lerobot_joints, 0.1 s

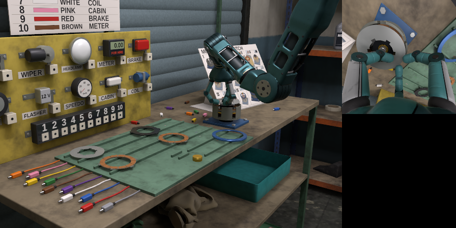R joints 12 18 104 -41 -103 -124, 457 -162 82, 0 -4 -100, -9 100 -4, 22, tips 0 -22 137, 16 9 136, -16 9 136. Torso joints 728. Base. Camera -205 1055 414, 57 -78 -26, -80 -60 1
{"j1.pos": 12.5, "j2.pos": 18.0, "j3.pos": 104.4, "j4.pos": -41.3, "j5.pos": -103.0, "j6.pos": -124.3, "grip.pos": 15, "thumb_x.pos": 0.0, "thumb_y.pos": -21.6, "thumb_z.pos": 136.5, "index_x.pos": 15.6, "index_y.pos": 9.0, "index_z.pos": 136.0, "middle_x.pos": -16.0, "middle_y.pos": 9.2, "middle_z.pos": 135.9, "t1.pos": 728.1, "forward.pos": 0.0, "left.pos": 0.0, "turn_left.pos": 0.0}

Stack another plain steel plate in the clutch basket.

{"j1.pos": 12.4, "j2.pos": 17.5, "j3.pos": 103.8, "j4.pos": -41.2, "j5.pos": -102.2, "j6.pos": -123.4, "grip.pos": 5, "thumb_x.pos": 0.0, "thumb_y.pos": -18.0, "thumb_z.pos": 134.2, "index_x.pos": 13.6, "index_y.pos": 6.0, "index_z.pos": 134.1, "middle_x.pos": -13.1, "middle_y.pos": 5.3, "middle_z.pos": 133.3, "t1.pos": 728.1, "forward.pos": 0.0, "left.pos": 0.0, "turn_left.pos": 0.0}
